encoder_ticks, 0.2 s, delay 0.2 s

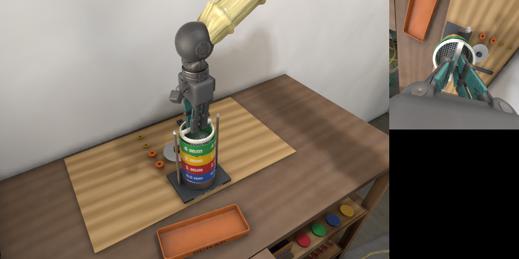R joints 150 32 24 113 132 57 -6, 671 -248 245, 0 0 -100, 69 -72 0, 9. Torso joints 596. Base. Camera 552 348 748, 16 -74 -65, -98 -18 -3
3751,2411,2320,3331,3551,2702,1985,9,596,0,0,2048

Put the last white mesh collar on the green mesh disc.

3748,2407,2315,3333,3550,2691,1986,0,596,0,0,2048
